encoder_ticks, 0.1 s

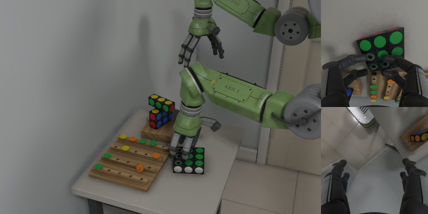R joints 9 -26 84 55 118 150 59, 460 -260 966, 0 0 -100, 65 76 0, 126, tips 18 -74 147, 18 74 147, -18 74 147, -18 -74 147. L joints -20 -38 71 60 32 -102 -41, 420 73 812, 13 -5 -99, 4 100 -5, 30, tips 18 22 131, 18 -23 131, -18 -23 131, -18 23 130. Torso joints 750. Base. Camera 156 949 1518, 31 -80 -52, -94 -35 -2
2154,1758,3007,2675,3390,3759,2724,126,18,-74,147,18,74,147,-18,74,147,-18,-74,147,1819,1617,2856,2727,2410,888,1587,30,18,22,131,18,-23,131,-18,-23,131,-18,23,130,750,0,0,2048

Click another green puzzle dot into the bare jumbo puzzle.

2154,1756,3009,2675,3389,3759,2724,126,18,-74,147,18,74,147,-18,74,147,-18,-74,147,1836,1627,2865,2723,2421,874,1578,32,19,24,134,18,-23,131,-18,-23,131,-18,22,131,750,0,0,2048
